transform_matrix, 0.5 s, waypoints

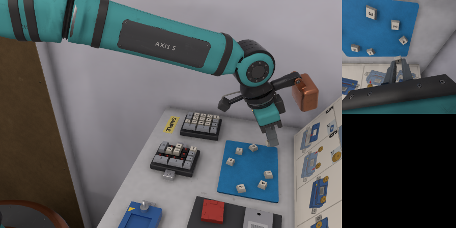R 847 135 58, 37 3 -93, -7 100 0, 15. Camera 623 -497 566, -4 82 -57, 100 3 -1
matrix: -0.927 -0.073 0.369 0.847 -0.068 0.997 0.027 0.135 -0.370 0.000 -0.929 0.058; gripper: 0.015

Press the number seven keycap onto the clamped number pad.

matrix: -0.883 -0.307 0.355 0.829 -0.284 0.952 0.116 0.137 -0.373 0.002 -0.928 0.075; gripper: 0.012
